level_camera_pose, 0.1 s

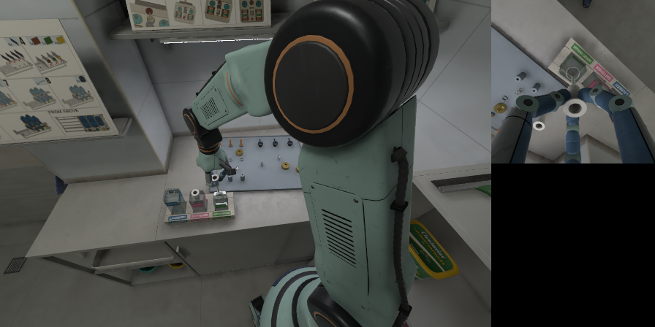R -103 519 374, 1 100 -1, -96 0 -28, 15, tips 0 -13 146, 14 8 146, -16 9 146. Base. Camera 1561, 0 76 65, 100 0 0
R474630343501600499404500472015t500500500i500500500m500500500 B500500500

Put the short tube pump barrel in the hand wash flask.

R474630343501600499404500472000t500508496i489495495m511494495
